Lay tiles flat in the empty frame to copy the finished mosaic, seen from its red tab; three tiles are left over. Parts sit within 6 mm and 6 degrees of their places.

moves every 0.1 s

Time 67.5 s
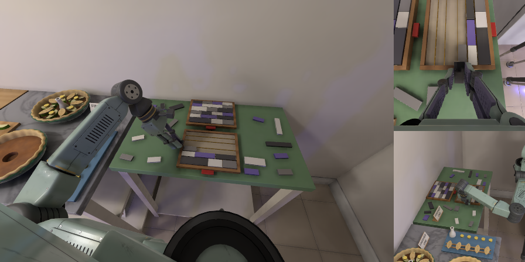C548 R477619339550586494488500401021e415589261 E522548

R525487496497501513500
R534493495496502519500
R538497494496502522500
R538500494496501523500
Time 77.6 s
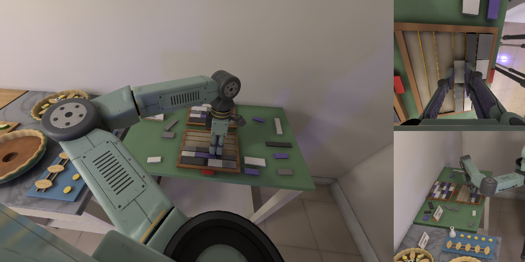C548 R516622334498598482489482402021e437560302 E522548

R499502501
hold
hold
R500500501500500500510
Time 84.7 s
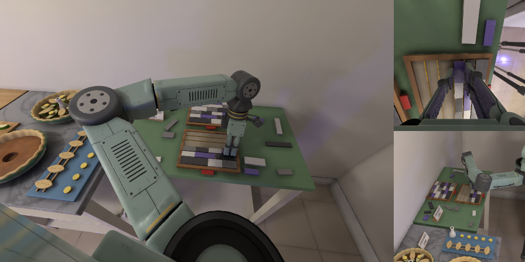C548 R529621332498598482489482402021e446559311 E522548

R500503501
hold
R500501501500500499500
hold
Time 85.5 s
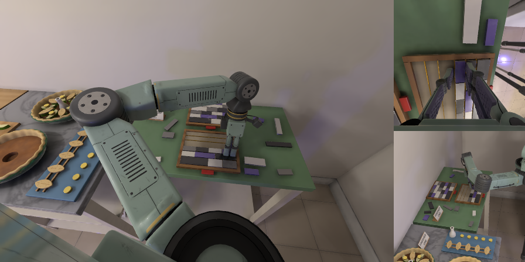C548 R529622333498598482489482402028e446560311 E522548

hold
R500496500
R500489500
R510486496502500500509
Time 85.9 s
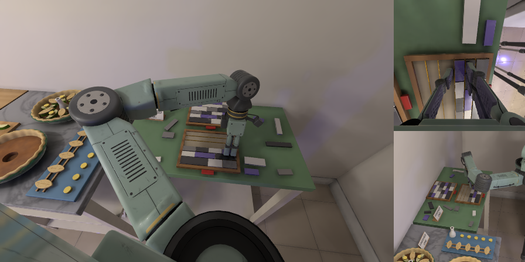C548 R529620332498598482489482402028e446559310 E522548

R527489489505501500500
R542495482507502499500
R550501479509503499500
R542505482510503499500
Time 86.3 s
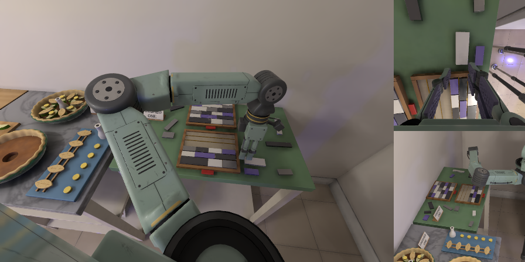C548 R545617326498600492486491401037e456553316 E522548

R528509487508502498500
R513510494505501498500
R505508498
R501504500
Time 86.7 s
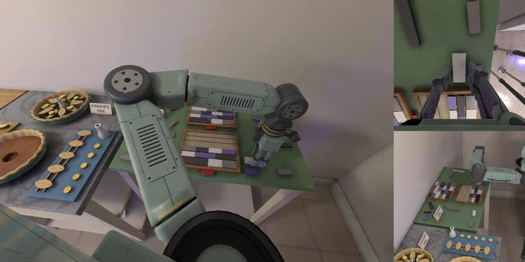C548 R553621322500600500484500401037e463552320 E522548

R500502500
hold
hold
hold
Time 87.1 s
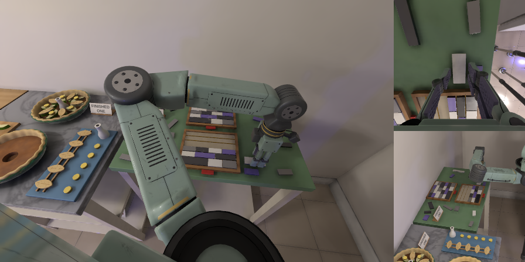C548 R553621322500600500484500401037e462552320 E522548

R500506500500499500500
R500511500
R500510500500499500500
R500506500
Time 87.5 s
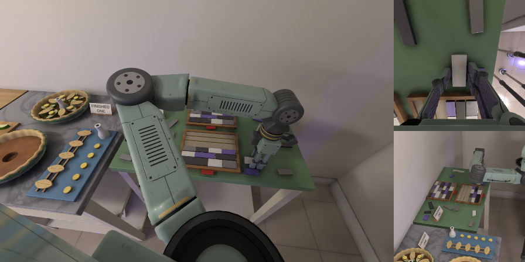C548 R553625322500600500486500401037e463554320 E522548

hold
hold
hold
R500500501500500500487
hold
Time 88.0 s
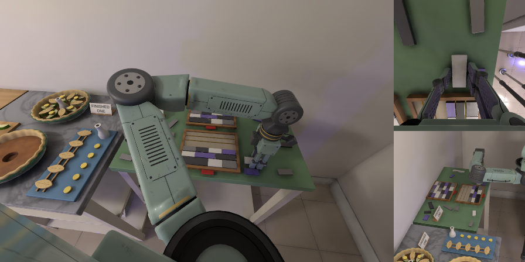C548 R553625323500600500486500401034e463554320 E522548

R500500500
hold
hold
R500500500500500500493
R500495500500500500504
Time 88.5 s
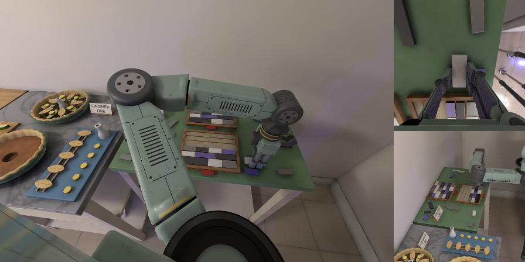C548 R553625322500600500486500401030e463554320 E522548

R500485500
R493479503
R481478507499500501500
R468482511498499500500
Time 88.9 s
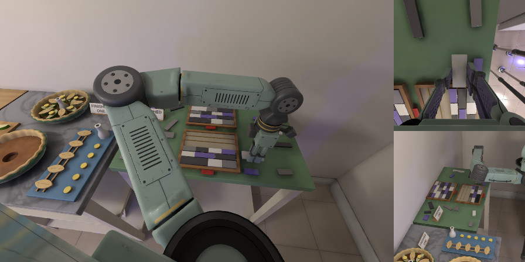C548 R547617325500600499486499401030e459551317 E522548

R460491514497499500500
R456498515497499501500
R456500515497499501500
R456500515497500501500
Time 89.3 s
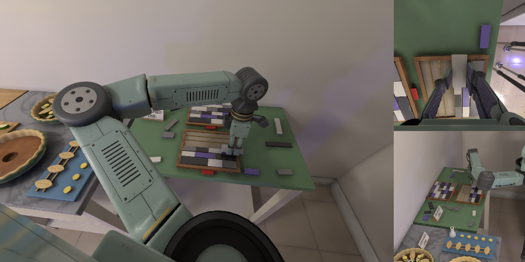C548 R528615331500600494487495401030e444554307 E522548

R455500516497500501500
R454500516497499501500
R455501516498499501500
R457501515498499501500
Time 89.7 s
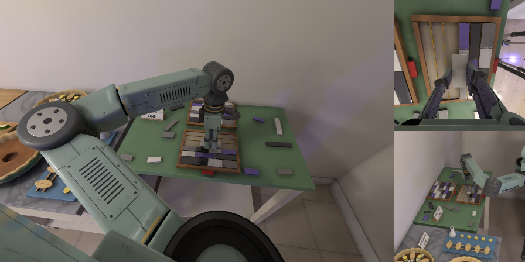C548 R509616338500600490488491401030e434558297 E522548

R460502514497499501500
R466504512
R475507509499500501500
R486508505499500501500
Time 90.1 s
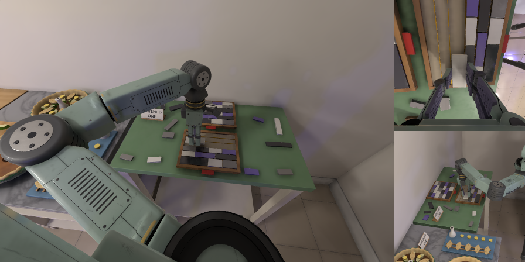C548 R496618343499599487489487401030e429561291 E522548

R495507502
R499504501
hold
R500500500
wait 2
R500503500
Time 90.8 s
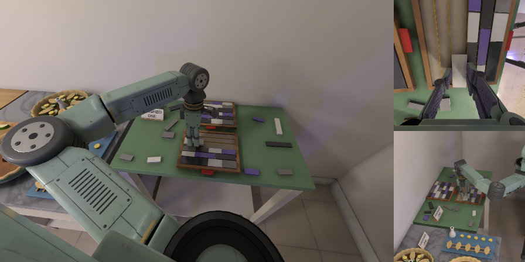C548 R495619343499599487489487401030e428562291 E522548

R500506500
R500506500
R499504500
R499503501
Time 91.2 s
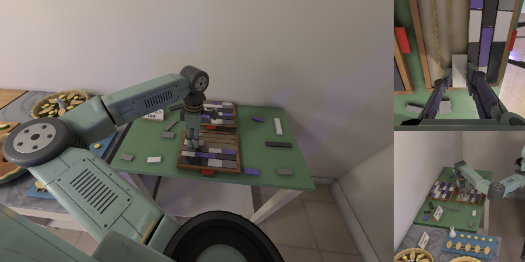C548 R495622343499599487489487401030e428563291 E522548

hold
hold
hold
R500500500500500500510
R500500500500500500507
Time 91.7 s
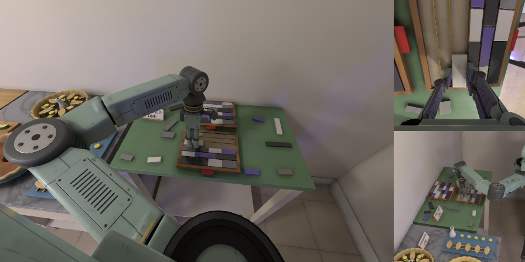C548 R495622343499599487489487401030e428563291 E522548

hold
hold
hold
R500495500
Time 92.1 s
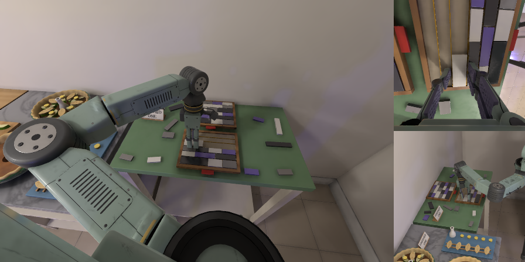C548 R495622343499599487489487401037e428563291 E522548

R500488500
R490486504501500500500
R476490511503500500500
R465495516504499500500
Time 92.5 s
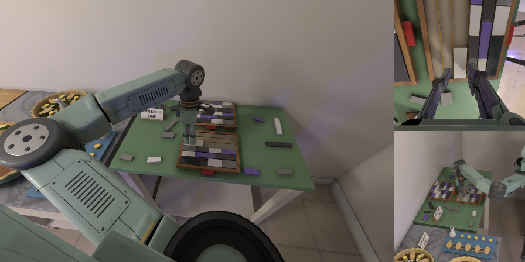C548 R490617346499599489489489401037e427561288 E522548

R460498519505499500500
R460501518505500500500
R462503517505500499500
R469507513505499500500
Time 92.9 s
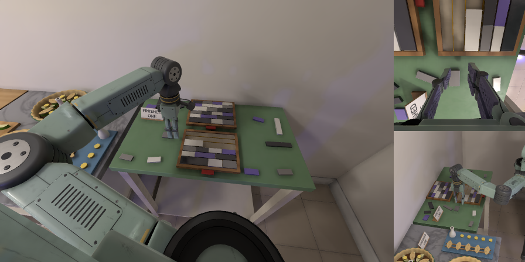C548 R473617353500600496489496401037e423563281 E522548

R480510509504499500500
R490510505
R496508502
R499504500501500501500
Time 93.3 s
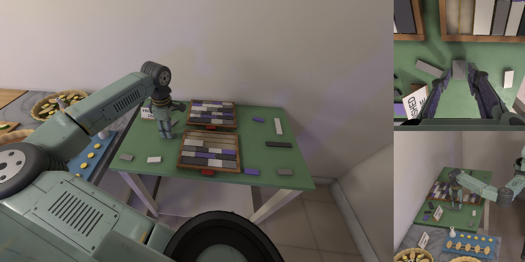C548 R467621356500600499490499400037e421566279 E522548

hold
hold
R500501500
R500506500500501500500
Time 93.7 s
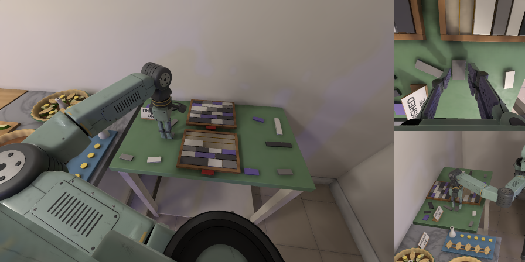C548 R467622356500600500490500400037e421566278 E522548

R500511499
R501509499
R501505500
R500502500
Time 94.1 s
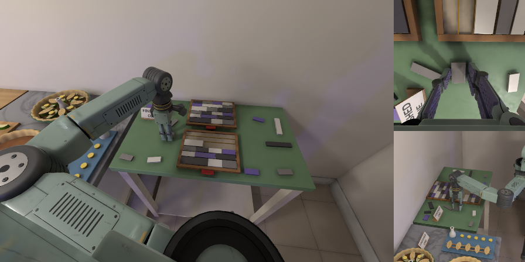C548 R467625356500600500489500401037e421568278 E522548

R500501500
hold
hold
R500500500500500500487
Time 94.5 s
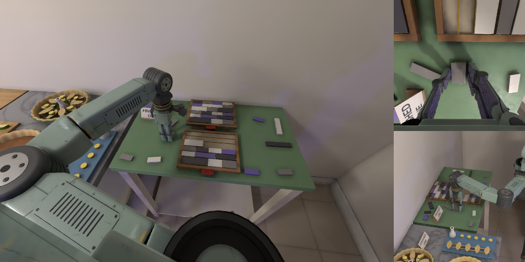C548 R467625356500600500489500401037e421568278 E522548

hold
hold
hold
hold
R500500500500500500493
